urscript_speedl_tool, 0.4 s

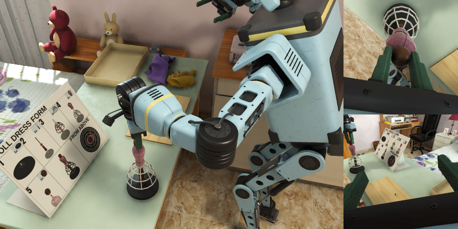R 146 642 1409, -81 7 -58, -58 -27 77, 110. L -124 800 780, 0 100 0, -28 0 96, 27. Base. Camera 1040, -1 66 75, 100 2 0

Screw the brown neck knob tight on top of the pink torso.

speedl(in_tool([0.000, 0.000, 0.000, 0.00, 0.00, 0.00]), a=5) # right
rq_move(0) # right
speedl(in_tool([0.000, 0.000, 0.001, 0.01, -0.01, 1.98]), a=5) # left
rq_move(159) # left
set_base([0.000, 0.000, 0.000])
